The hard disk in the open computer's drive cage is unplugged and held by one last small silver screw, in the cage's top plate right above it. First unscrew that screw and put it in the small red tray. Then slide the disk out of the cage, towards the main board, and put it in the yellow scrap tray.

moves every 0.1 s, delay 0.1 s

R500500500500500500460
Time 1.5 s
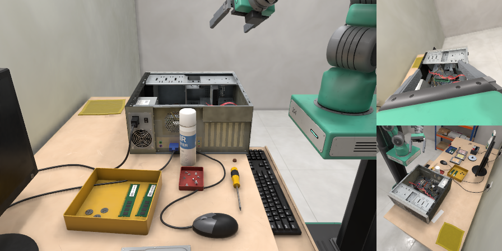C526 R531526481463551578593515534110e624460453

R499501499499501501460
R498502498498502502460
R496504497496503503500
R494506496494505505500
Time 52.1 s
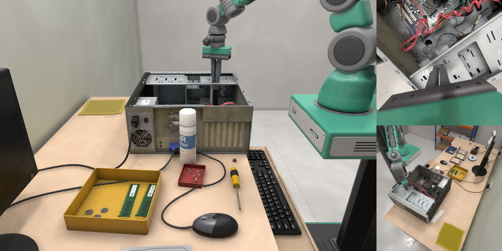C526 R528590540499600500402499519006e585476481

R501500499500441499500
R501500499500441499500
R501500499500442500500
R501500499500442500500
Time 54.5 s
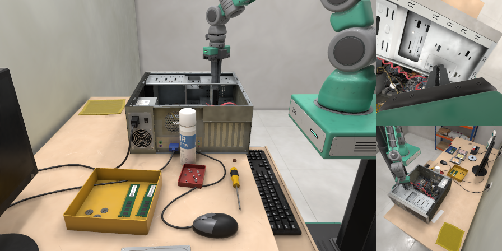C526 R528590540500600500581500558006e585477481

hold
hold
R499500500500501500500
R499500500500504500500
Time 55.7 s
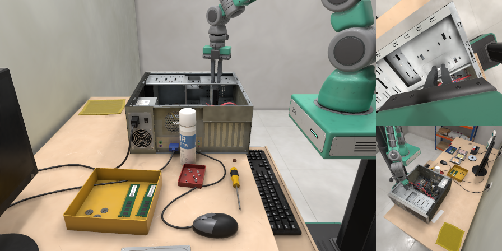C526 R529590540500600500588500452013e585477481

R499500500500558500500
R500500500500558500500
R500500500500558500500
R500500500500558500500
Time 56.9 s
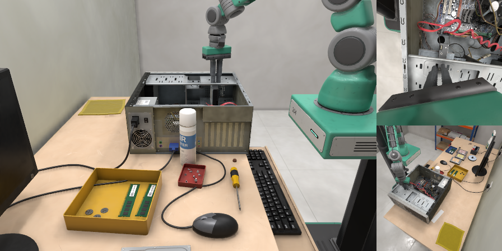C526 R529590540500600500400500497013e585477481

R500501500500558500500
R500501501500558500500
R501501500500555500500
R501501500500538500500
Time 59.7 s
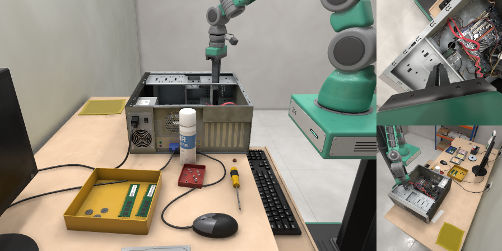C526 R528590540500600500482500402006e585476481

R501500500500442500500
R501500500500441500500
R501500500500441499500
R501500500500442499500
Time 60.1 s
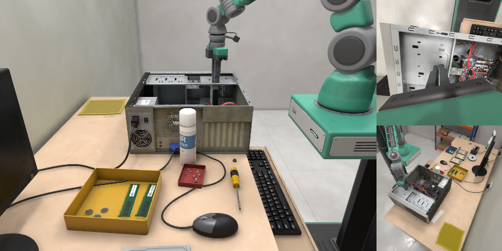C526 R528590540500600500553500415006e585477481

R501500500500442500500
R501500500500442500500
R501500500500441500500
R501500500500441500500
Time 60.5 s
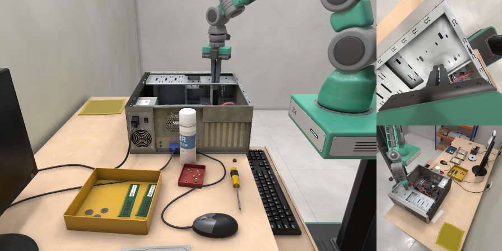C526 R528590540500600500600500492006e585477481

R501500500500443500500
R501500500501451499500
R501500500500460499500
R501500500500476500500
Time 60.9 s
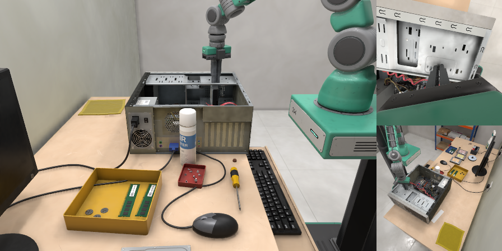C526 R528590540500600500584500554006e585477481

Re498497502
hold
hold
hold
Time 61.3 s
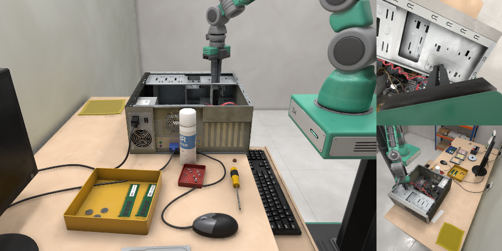C526 R528590540499600500582500557006e585476481

R501500500500500499510
R501500500500500499507
hold
hold
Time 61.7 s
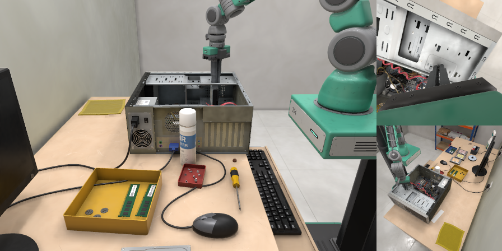C526 R529590540500600500582500557010e585476481

R500500500
hold
R499500500500502500500
R499500500500506500500
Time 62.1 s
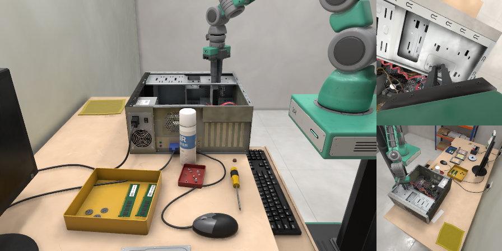C526 R529590540500600500583500555013e585476481

R500500500500519500500
R500500500500538500500
R500500500500552500500
R500500500500558500500
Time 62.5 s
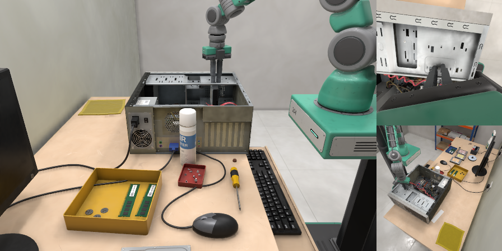C526 R529590540500600500600500501013e585476481

R500500500500558500500
R500500500501558500500
R500500500500558500500
R500500500500558500500
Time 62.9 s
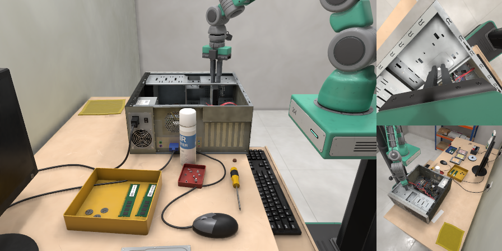C526 R528590540500600500575500434013e585476481

R500500500500558500500
R500501500500558500500
R500501500500558500500
R500500500500558500500
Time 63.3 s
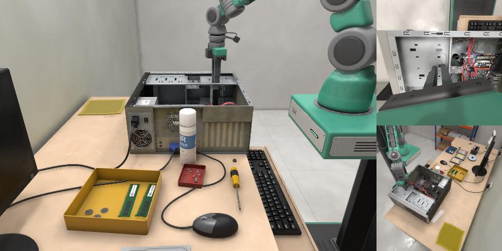C526 R529590540500600500502500400013e585476481

R500500500500558500500
R500500500500558500500
R500500500500558500500
R500500500500558500500
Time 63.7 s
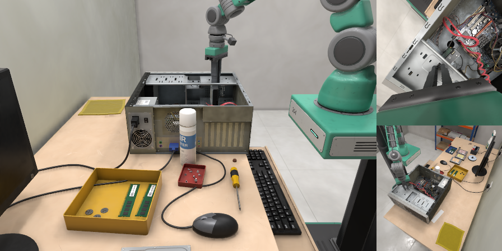C526 R529590540500600500420501440013e585477481

R500501500500558501500
R500501500500558501500
R500501500500558500500
R500501500500558500500
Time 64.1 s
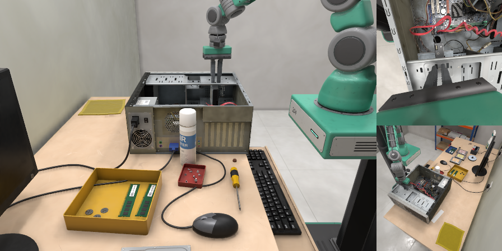C526 R529590540500600500400500508013e585477481

R500501500500559500500
R500501501500559500500
R500501500500548500500
R500501500500529500500
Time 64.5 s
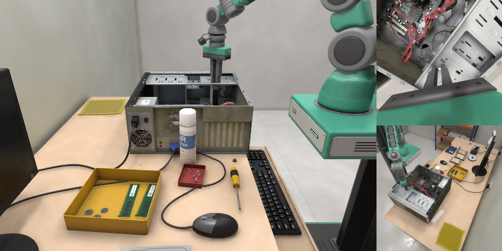C526 R528590540500600500435500576013e585477481

R501501500500513500500
hold
hold
hold
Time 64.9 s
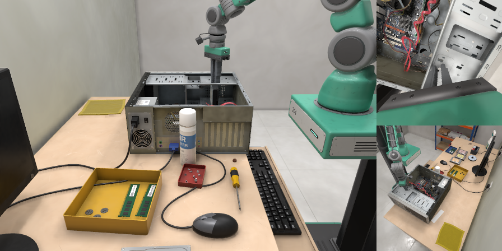C526 R528590540500600500445500583013e585477481

R501501500500499500487
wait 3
R500501501
hold
R501501500500498500500
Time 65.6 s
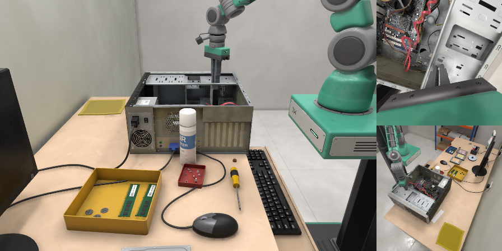C526 R528590540500600500444500583006e585477481

R501501500500494500500
R501501500500481499500
R501501500500461499500
R501501500500447500500
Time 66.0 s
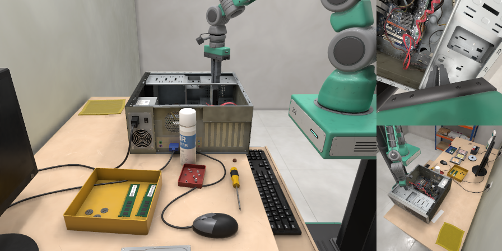C526 R528590540500600500430500571006e585477481

R501501500500442500500
R501501500500441500500
R501501500500441499500
R501501500500442500500
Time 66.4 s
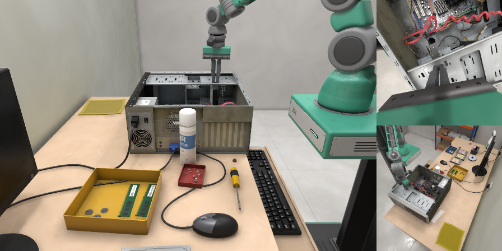C526 R528590540500600500401500488006e585477481

R501501500500441500500
R501501500500440500500
R501501500500441499500
R501501500500441499500
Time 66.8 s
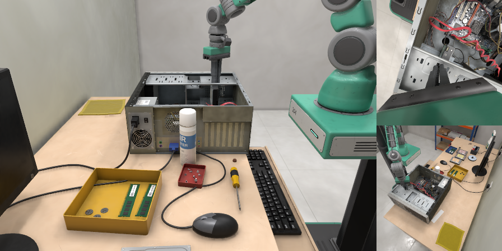C526 R528590540499600500435500424006e585477481

R501500500500441500500
R501500500500441500500
R501500500500441500500
R501500500500441499500
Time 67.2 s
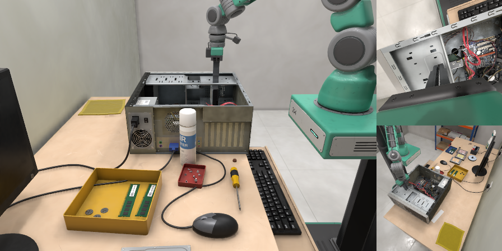C526 R528590540500600500513500401006e585477481

R501500500500442500500
R501500499500442500500
R501500499500442500500
R501500499501442499500
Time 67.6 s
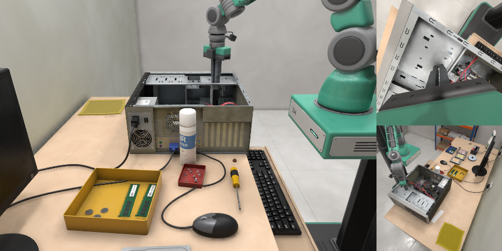C526 R528590540500600500588500452006e585477481

R500500500500442500500
R500500500500442500500
R501500500500441500500
R501500499500452500500
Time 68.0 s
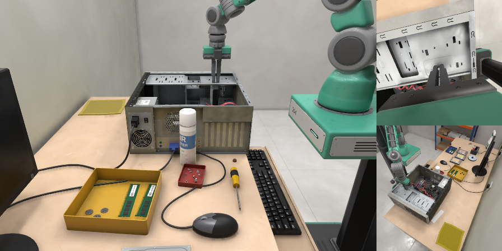C526 R528590540500600500595500533006e585477481

R501500500500470500500
R501499500500487500500
R501497500
hold
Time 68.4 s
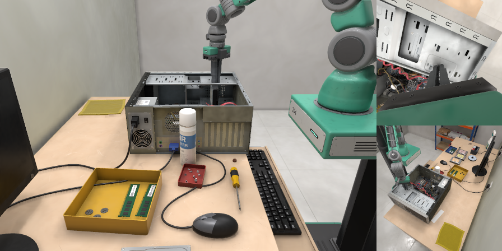C526 R528589540499600500582500558006e585477481

R501498500500500499500
hold
R499500500500500500500
hold
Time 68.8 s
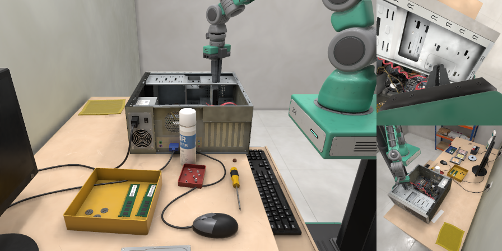C526 R529589540500600500582500558006e585477481

hold
R500494500
R500487499
R500478498
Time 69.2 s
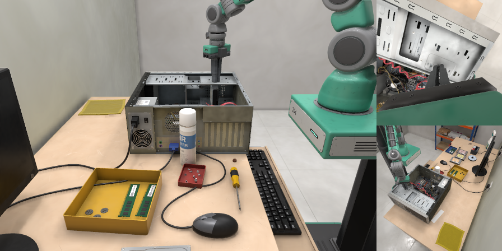C526 R529585540500600500582500558006e586476480

R499474495500499501500
R498475486501497503500
R496480475503496505500
R494488460504493507500
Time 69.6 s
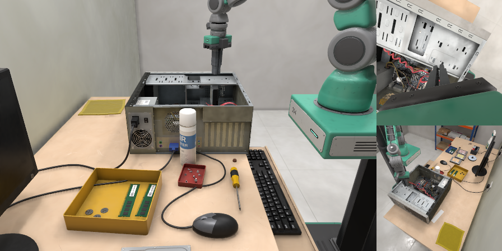C526 R528577535496600503580502560006e591470473

R493496450505491509500
R493501446505491510500
R492501444505491511500
R492501444505490511500
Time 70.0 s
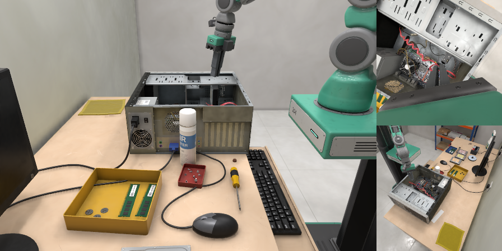C526 R524576513481598510571507570006e603464458

R492501445505490511500
R492502444505490510500
R492501444505490511500
R492501445505490511500
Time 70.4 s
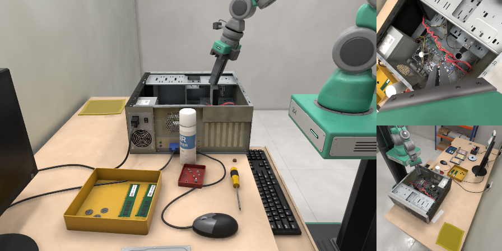C526 R521576489465593514559510580006e616463448

R492501444505490511500
R492500444506490510500
R492500443506490510500
R492501443505490511500
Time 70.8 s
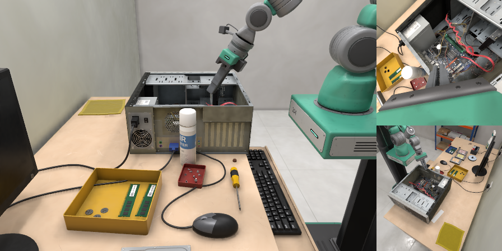C526 R517577466450585516545510589006e626464447

R492501444505490511500
R492503444505490510500
R490505444505490509500
R488512447505490508500
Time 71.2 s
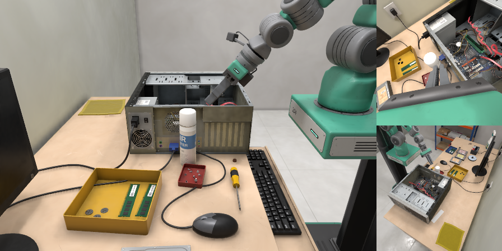C526 R513578443436575515531508595006e623464450

R487519452505490506500
R486527460504491503500
R485535468502492501500
R484542479501493498500
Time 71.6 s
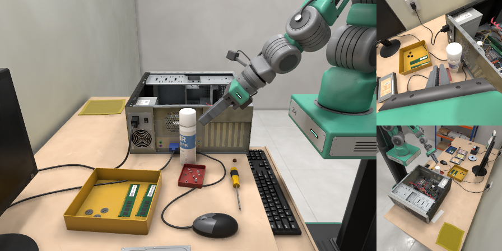C526 R506591424431571510517503598006e605467440

R484547488501494495500
R484547496501495493500
R486545501500496492500
R488538503500497493500
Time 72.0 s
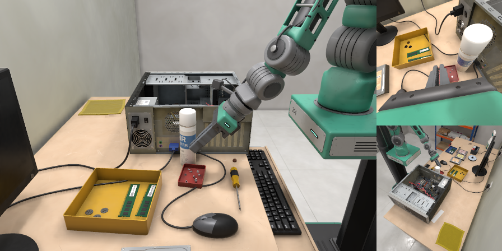C526 R500610422437578507511500599006e588476432

R491530504500498494500
R493521503499499496500
R496513502499499498500
R498506501
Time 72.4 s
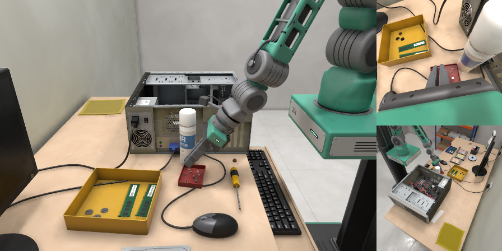C526 R497617423441580505509500600006e579481431

R499502501500500499500
hold
R500500500
hold
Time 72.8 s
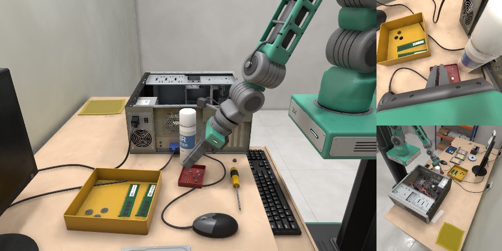C526 R497618423442581505509500600006e579481432

R500502500
R501506501
R501511502
R501514503
R501514502
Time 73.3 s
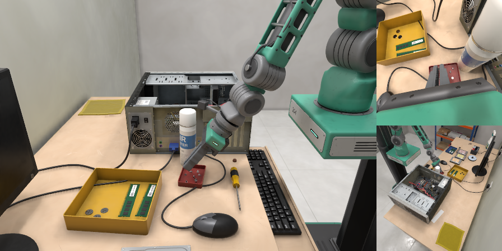C526 R498622424442581505509500600006e576483431

R501512501
R500509501500501501500
R500508500
R500505500500500500510
